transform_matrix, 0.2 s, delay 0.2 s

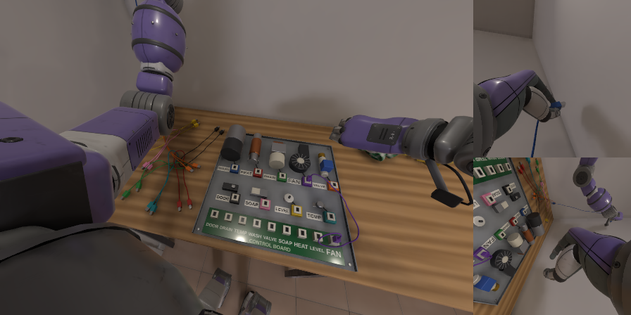R 473 -73 1122, 74 11 -67, -16 99 -2, 13, tips 15 27 124, 15 67 125, 6 44 74, -10 40 66. L 598 607 1435, 49 86 -11, -2 -11 -99, 3, tips 16 -33 124, 16 -58 125, 7 -44 66, -10 -42 58. Base. Head 28 52. Camera 95 35 1406, 54 29 -79, 47 -88 0
right matrix: -0.658 -0.157 0.736 0.473 -0.116 0.987 0.107 -0.073 -0.744 -0.015 -0.668 1.122; gripper: 0.013; thumb: 0.015 0.027 0.124; index: 0.015 0.067 0.125; middle: 0.006 0.044 0.074; ring: -0.010 0.040 0.066
left matrix: 0.870 -0.022 0.492 0.598 -0.491 -0.110 0.864 0.607 0.035 -0.994 -0.107 1.435; gripper: 0.003; thumb: 0.016 -0.033 0.124; index: 0.016 -0.058 0.125; middle: 0.007 -0.044 0.066; ring: -0.010 -0.042 0.058
base: 0.000 0.000 0.000
head: 0.487 0.911

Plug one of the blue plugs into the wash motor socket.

right matrix: -0.658 -0.157 0.736 0.472 -0.116 0.987 0.107 -0.073 -0.744 -0.015 -0.668 1.122; middle: 0.006 0.043 0.074
left matrix: 0.871 -0.022 0.491 0.613 -0.490 -0.110 0.865 0.529 0.034 -0.994 -0.106 1.435; gripper: 0.000; thumb: 0.017 -0.037 0.123; index: 0.017 -0.054 0.124; middle: 0.007 -0.044 0.065
